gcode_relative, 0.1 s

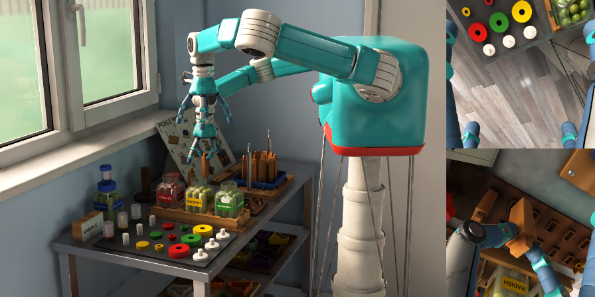R 510 -263 153, 1 -1 -100, -80 61 -2, 10, tips 0 -11 122, 85 0 118, 0 12 122, -83 0 118. L 479 104 369, 0 0 -100, 0 -100 0, 126, tips 0 73 123, 73 0 123, 0 -73 123, -73 0 123. Base. Camera 346 1711 732, 5 -96 -27, -100 -5 -1

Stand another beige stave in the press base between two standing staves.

T1 G91 G1 X-7.8 Y-10.0 Z6.2 A0.0 B0.0 C-7.3 S0.0
